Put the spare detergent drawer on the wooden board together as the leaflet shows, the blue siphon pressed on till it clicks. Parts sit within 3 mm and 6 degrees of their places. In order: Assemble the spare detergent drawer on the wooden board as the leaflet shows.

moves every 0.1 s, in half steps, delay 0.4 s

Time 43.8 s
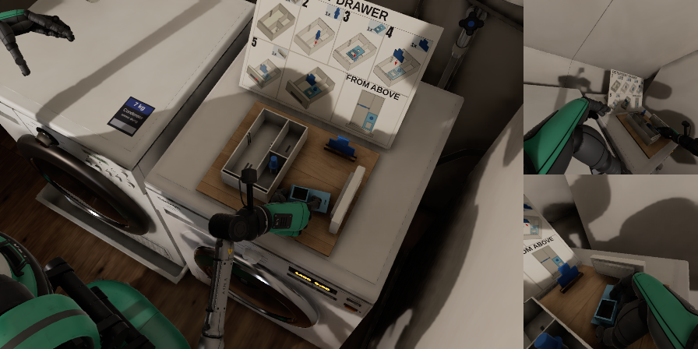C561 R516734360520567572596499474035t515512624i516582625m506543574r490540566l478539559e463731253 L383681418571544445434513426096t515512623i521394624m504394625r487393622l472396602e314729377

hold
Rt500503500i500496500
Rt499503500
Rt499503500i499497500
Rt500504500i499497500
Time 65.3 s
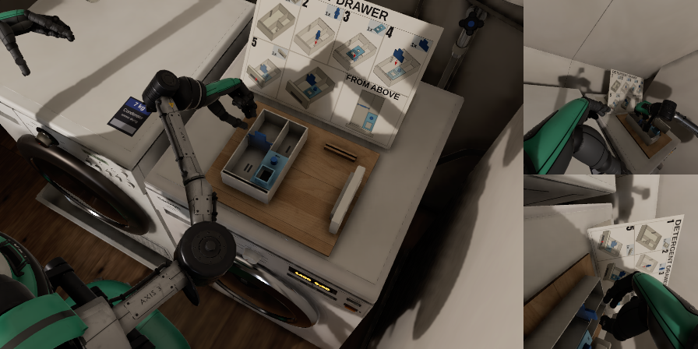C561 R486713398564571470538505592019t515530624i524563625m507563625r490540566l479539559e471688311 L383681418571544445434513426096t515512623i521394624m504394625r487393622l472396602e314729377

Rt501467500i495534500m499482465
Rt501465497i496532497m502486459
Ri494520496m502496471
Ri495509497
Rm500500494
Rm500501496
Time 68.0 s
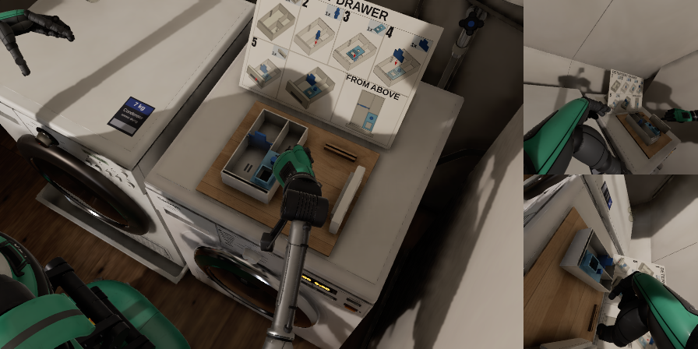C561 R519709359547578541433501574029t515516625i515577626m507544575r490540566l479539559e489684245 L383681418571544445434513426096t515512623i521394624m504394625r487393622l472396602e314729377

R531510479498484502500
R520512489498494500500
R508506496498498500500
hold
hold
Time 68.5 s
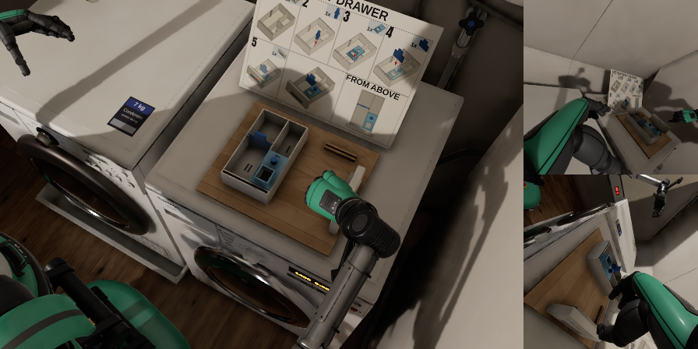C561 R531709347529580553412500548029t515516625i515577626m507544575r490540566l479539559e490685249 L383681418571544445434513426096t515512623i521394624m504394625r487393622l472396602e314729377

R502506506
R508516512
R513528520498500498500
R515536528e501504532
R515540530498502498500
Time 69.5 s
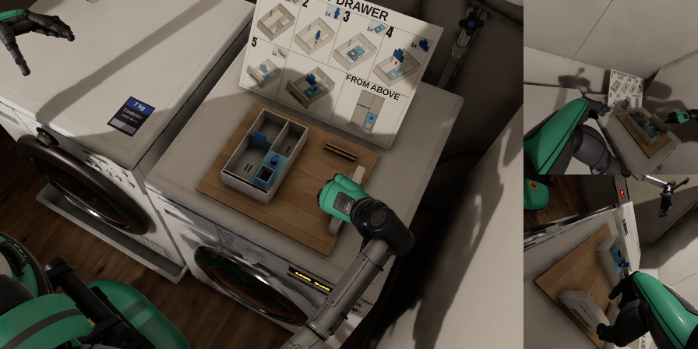C561 R537719351528581552411501546029t515516625i515577626m507544575r490540566l479539559e490687259 L383681418571544445434513426096t515512623i521394624m504394625r487393622l472396602e314729377

R500504502
hold
Rt500503500i500496500
Rt500505500i500494500
Rt500505500i500494500
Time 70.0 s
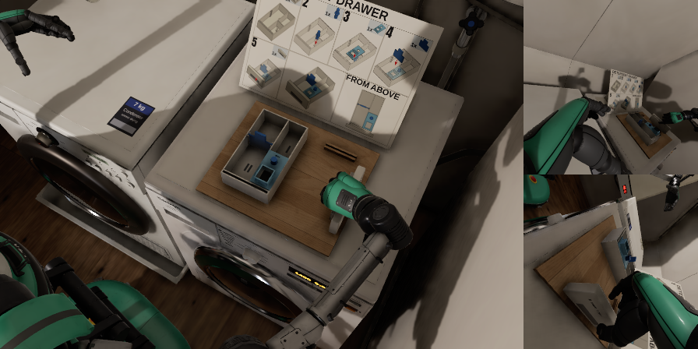C561 R539725355528581552411501546029t515516625i515577626m507544575r490540566l479539559e490689265 L383681418571544445434513426096t515512623i521394624m504394625r487393622l472396602e314729377

Rt500505500i500493500
Rt500504500i500493500
Rt500504500i500493500
Rt500505500i500493500
Rt500505500i501493500
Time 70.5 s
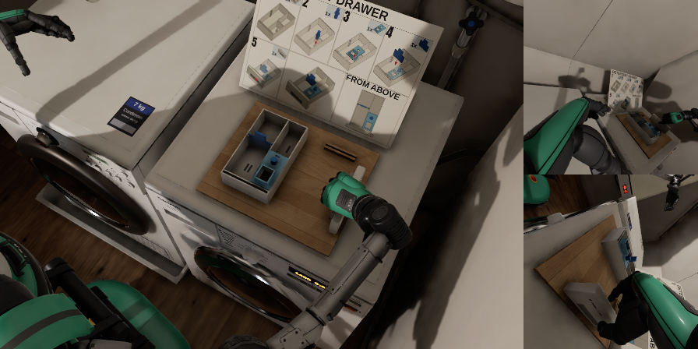C561 R539725356528581552411501546023t515520625i515572626m507544575r490540566l479539559e490689265 L383681418571544445434513426096t515512623i521394624m504394625r487393622l472396602e314729377

Rt500502500i500497500
Rt500506498i501491497m500500499r500500499
Rt501513497i502485495m500500497r500500497l500500498
Rt501519495i503481493l501500497
Ri503483494m500500497r500500497
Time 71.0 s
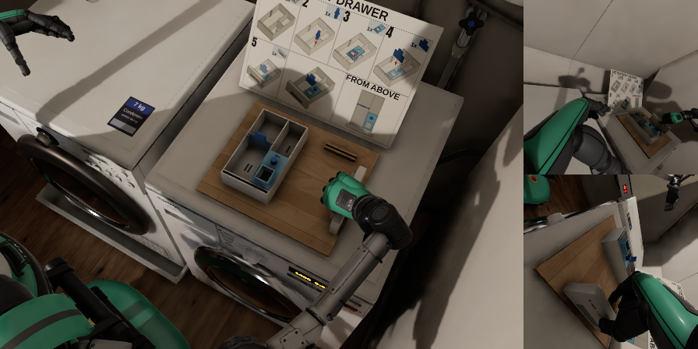C561 R539725356528581552411501546013t515525625i515563627m507544575r490540566l479539559e490689265 L383681418571544445434513426096t515512623i521394624m504394625r487393622l472396602e314729377

Rt502520495i503482494m500500497r500500497l501501497
Rm500500497
Rm500500497r500500497l500500498
Rm500500497r500500497l500500498
R500498500
R500488500m500500497r499501497l500501498
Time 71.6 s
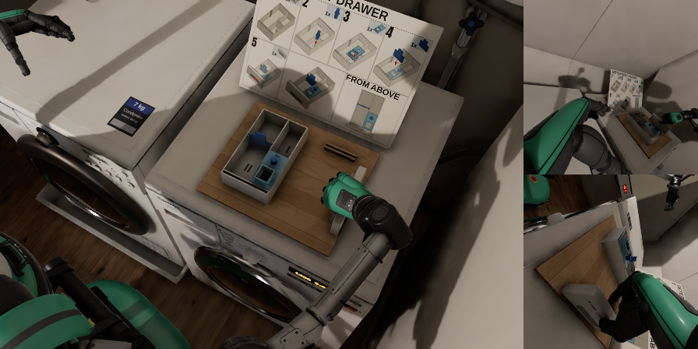C561 R539726355528581552411501546012t515526625i515561626m507544570r490540562l480539556e490689265 L383681418571544445434513426096t515512623i521394624m504394625r487393622l472396602e314729377

R500472500
R500446500m500500497
R496424500500504500500i503481493m500500497r500501499l500501499
R480418503500516500500
R462426507498530500500e502478446
R450444508498540502500m500501499r500501499l500501499
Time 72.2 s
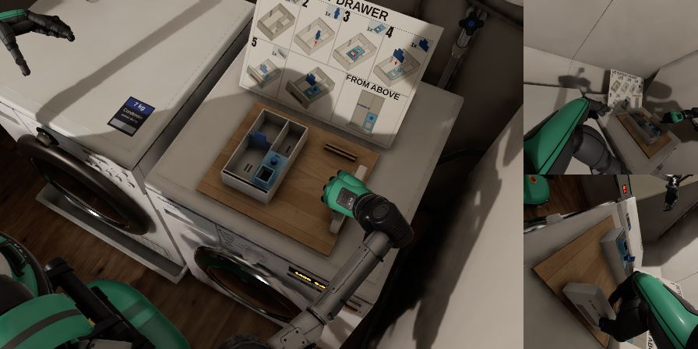C561 R539723356528581552411501546012t515526625i515562626m507544566r490541558l479540552e490688265 L383681418571544445434513426096t515512623i521394624m504394625r487393622l472396602e314729377

R444460508500542502500
R442476508500542504500
R444482508500542504500
R446486510500542502500
R446488510500542502500
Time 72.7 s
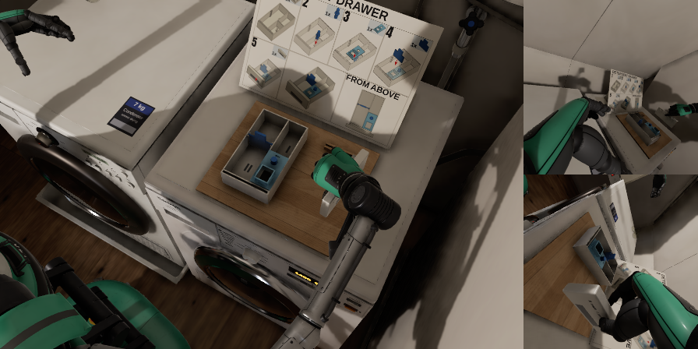C561 R533704356538582544422502563012t515526625i515561626m507545563r490542557l478541551e491682256 L383681418571544445434513426096t515512623i521394624m504394625r487393622l472396602e314729377

R446492508500540504500
R446494510500540504500
R444500510500544504500
R444502512500546502500
R442504512500546502500
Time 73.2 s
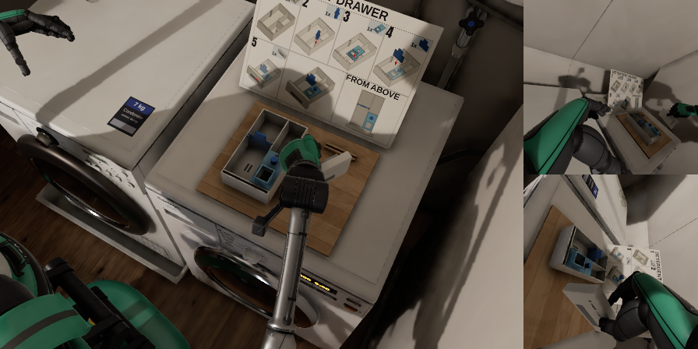C561 R519700358550583526452501588012t515526625i515561626m507546562r490542556l478542551e490680247 L383681418571544445434513426096t515512623i521394624m504394625r487393622l472396602e314729377

R440506512500548504500e506498554
R436510512500550504500
R434514512500550502500
R434524512500548502500
R436532510500546502500
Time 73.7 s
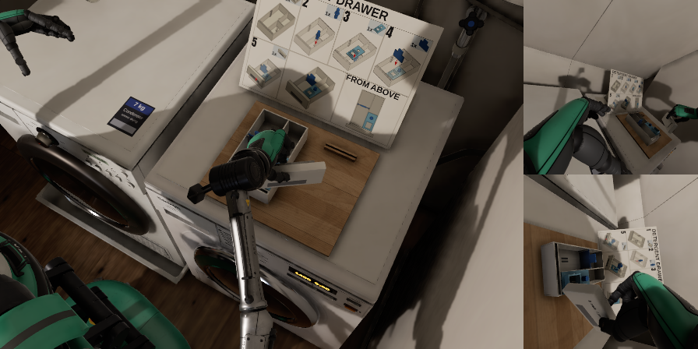C561 R504700360554584505491500600012t515526625i515561626m507546562r490542556l478542551e491680253 L383681418571544445434513426096t515512623i521394624m504394625r487393622l472396602e314729377

R442540508500538502500
R452546506500528500500
R472542503500514500500
R488528500
R496514500
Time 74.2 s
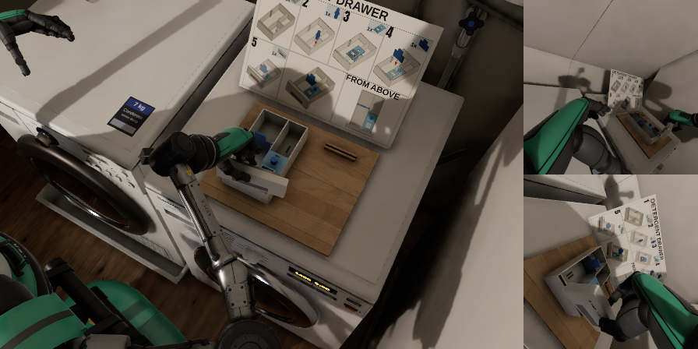C561 R487706362548586482535499594012t515526625i515561626m507546562r490542556l478542551e491682273 L383681418571544445434513426096t515512623i521394624m504394625r487393622l472396602e314729377

R498504500498500500500
hold
hold
hold
R504500502
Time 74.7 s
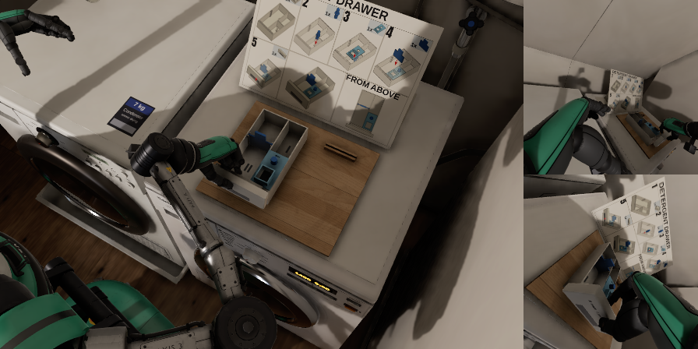C561 R480714363545586477547499588012t515526625i515561626m507546562r490542556l478542551e489686279 L383681418571544445434513426096t515512623i521394624m504394625r487393622l472396602e314729377

R508502506500502500500
R508502508e500494506
R506502510498500500500e500492506
R508502508
R508502508
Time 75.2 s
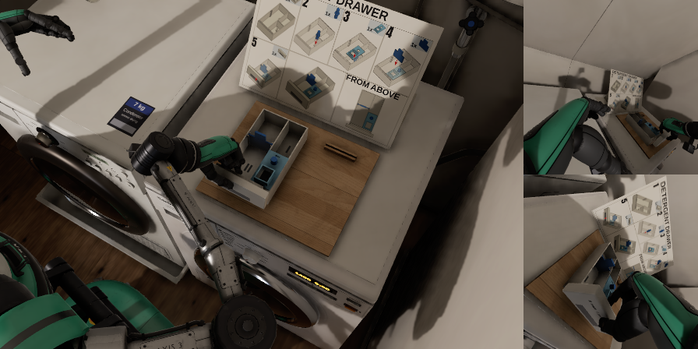C561 R480715363545586476547500588012t515526625i515561626m507546562r490542556l478542551e488686280 L383681418571544445434513426096t515512623i521394624m504394625r487393622l472396602e314729377

R506504506500502502500
R504506504
R502508502500500500500
R500510500
R502508498
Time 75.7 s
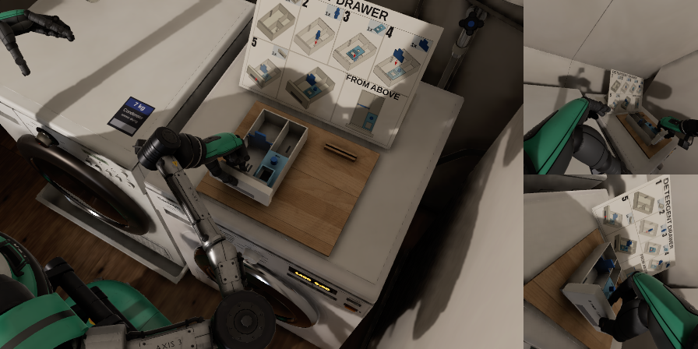C561 R483716365545586475548501588012t515526625i515561626m507546562r490542556l478542551e488686281 L383681418571544445434513426096t515512623i521394624m504394625r487393622l472396602e314729377

R506504496
R508500494
R504502498498500496500
R498508502496500490500
R494510502494500488500
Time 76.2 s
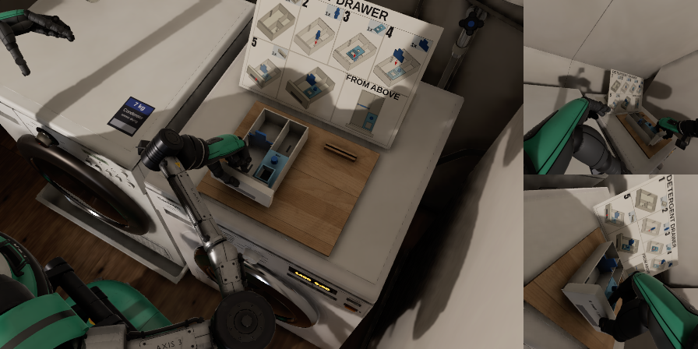C561 R483718366545586474548501588012t515526625i515561626m507546562r490542556l478542551e488687281 L383681418571544445434513426096t515512623i521394624m504394625r487393622l472396602e314729377

R496510502494500490500
R496510502496500492500
R498512500498500494500
R498512500
R498512500
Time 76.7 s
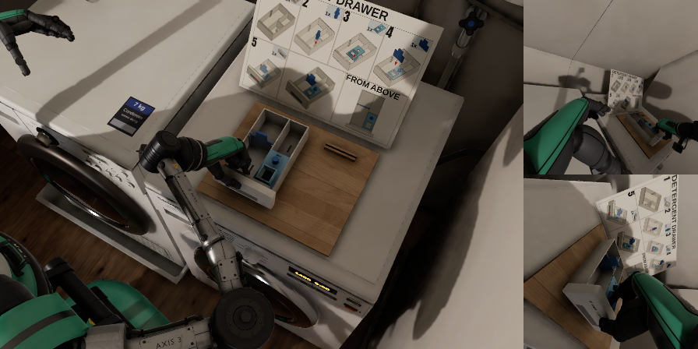C561 R484720365550582471548501588012t515526625i515561626m507546562r490542556l478542551e488687282 L383681418571544445434513426096t515512623i521394624m504394625r487393622l472396602e314729377

R500510500
R500510500
R500510500
R498510500
R500510500
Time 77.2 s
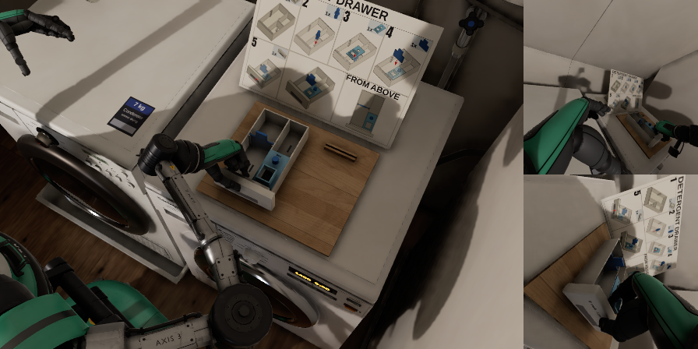C561 R483723366552580470548501588012t515526625i515561626m507546562r490542556l478542551e487688284 L383681418571544445434513426096t515512623i521394624m504394625r487393622l472396602e314729377

R500510500
R500498500
hold
hold
hold
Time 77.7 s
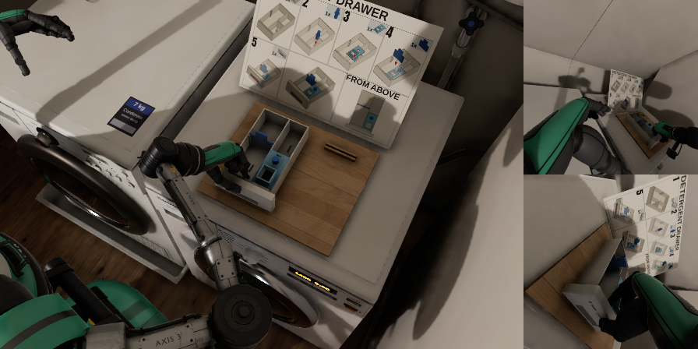C561 R483725366553580470548501588012t515526625i515561626m507546562r490542556l478542551e487689284 L383680418571544445434513426096t515512623i521394624m504394625r487393622l472396602e314729377

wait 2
Rt501512497i502489497
R500500498t500502500i500498500
Rt500499500i500501500
Rt500498500i500501500
Ri500502499
Rt500498500i500502500
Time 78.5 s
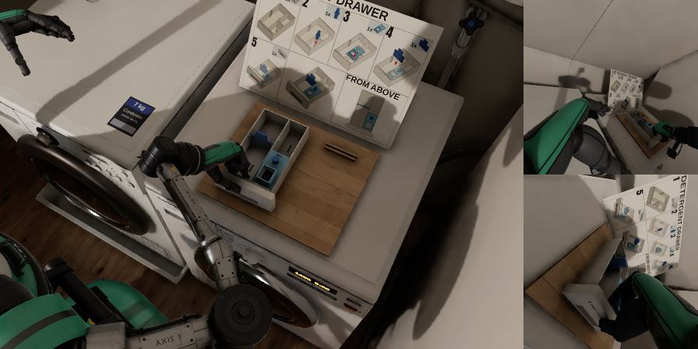C561 R483725366552580470548501588013t515526625i515562626m507546562r490542556l478542551e487689284 L383681418571544445434513426096t515512623i521394624m504394625r487393622l472396602e314729377

Rt500494499i500510499m500499503r500499502l500499502
R500500500t500495499i500511499m500500504r500499504l500499503
Rt500499499i500508499m500499504l501498506
Rt500503500i500501500m499498508r500499506l500499504
R496494502m499499508l500500503
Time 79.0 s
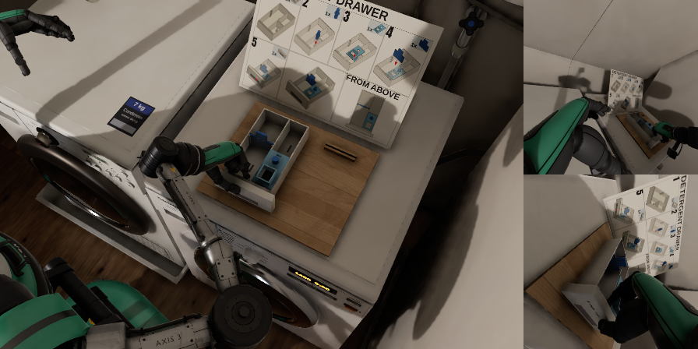C561 R483725366553580470548501588017t515523625i515564626m507546562r490542556l478542551e487689283 L383681418571544445434513426096t515512623i521394624m504394625r487393622l472396602e314729377

R488480506r500499505l500500502
R490460506t500494500i500506500m500500502r500500502
R510432496t500488500i500511500m500500501r500500502
R539412479t500488500i500511500l501500501
R569408462
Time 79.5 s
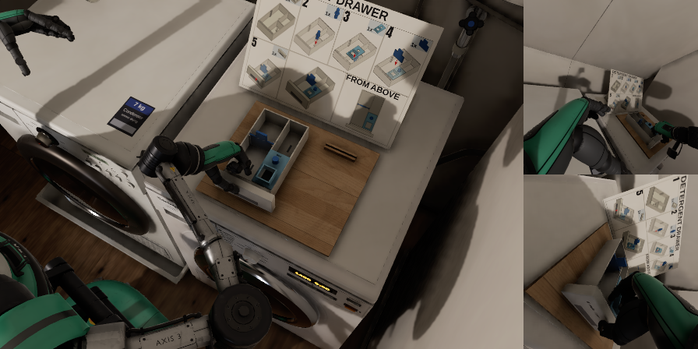C561 R483724366552580470548501588021t515522624i515572625m506543572r490540563l478540557e487689284 L383681418571544445434513426096t515512623i521394624m504394625r487393622l472396602e314729377

R581414455e520458439
R575426458l500499501
R557442468
R535460481
R518476491
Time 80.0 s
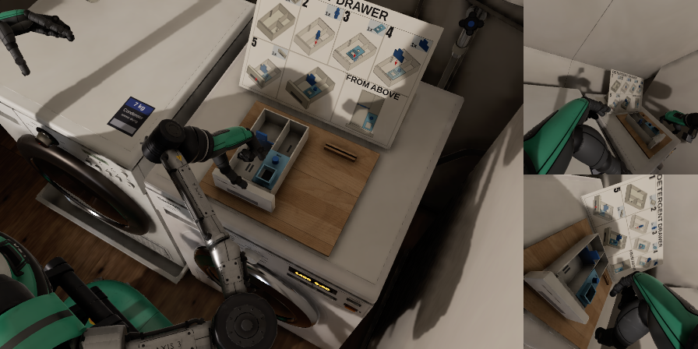C561 R492704361553580470548501588039t515510624i515584625m506543574r490540566l479540558e489682280 L383681418571544445434513426096t515512623i521394624m504394625r487393622l472396602e314729377

R508490496
R502496498
hold
hold
hold
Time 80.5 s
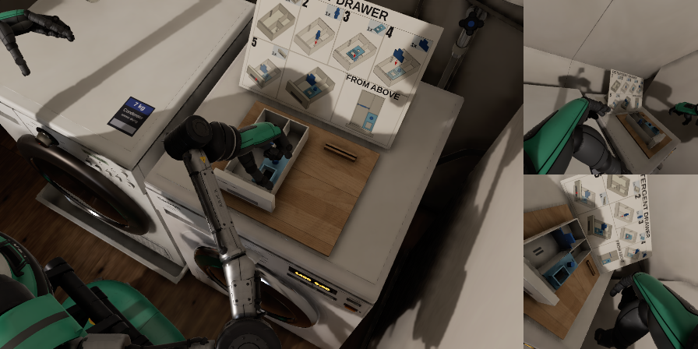C561 R503693355553580470548501588040t515509624i515584625m506543574r490540566l479539559e491676270 L383681418571544445434513426096t515512623i521394624m504394625r487393622l472396602e314729377

hold
hold
hold
hold
hold
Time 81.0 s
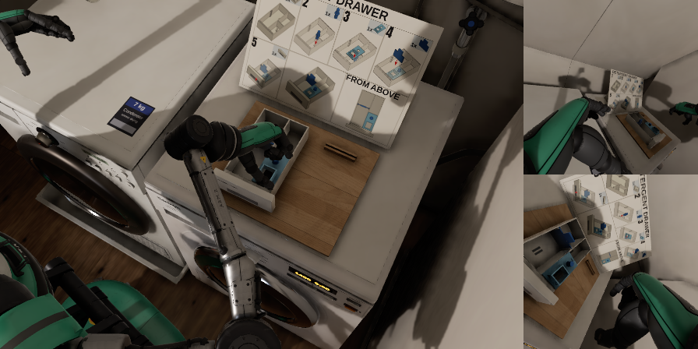C561 R503692355553580470548501588040t515509624i515584625m506543574r490540566l479539559e491676270 L383681418571544445434513426096t515512623i521394624m504394625r487393622l472396602e314729377

hold
R500500500
hold
hold
hold
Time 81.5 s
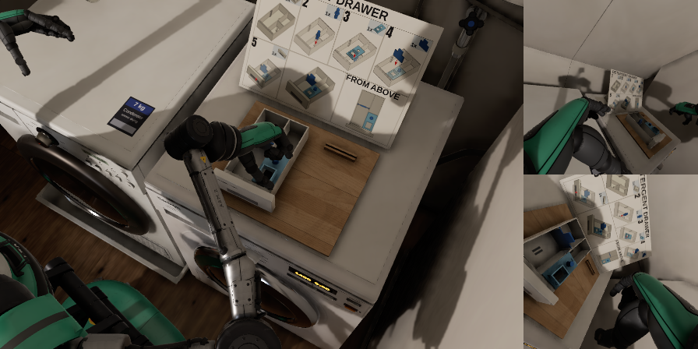C561 R503692355553580470548501588040t515509624i515584625m506543574r490540566l479539559e491676270 L383681418571544445434513426096t515512623i521394624m504394625r487393622l472396602e314729377

done
